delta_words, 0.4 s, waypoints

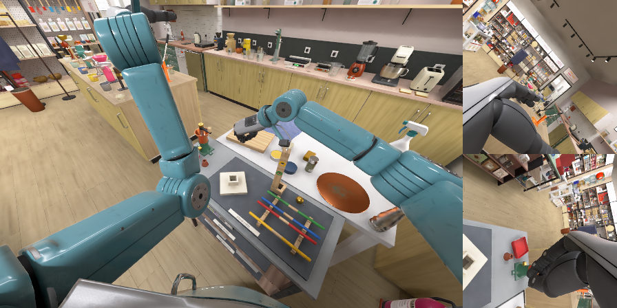R 51 359 459, 4 88 48, -100 0 10, 0, tips 15 42 124, 24 51 125, 6 50 125. L -196 16 496, 27 -5 96, 96 0 -27, 96, tips 15 12 123, 21 -106 124, 4 -106 125. Base. Camera 672, 0 69 72, 100 0 0

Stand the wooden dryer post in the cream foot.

R right 146 up 6 near 55 cw 18 open 51t500471500i500529500m501530500 L right 0 B500500500
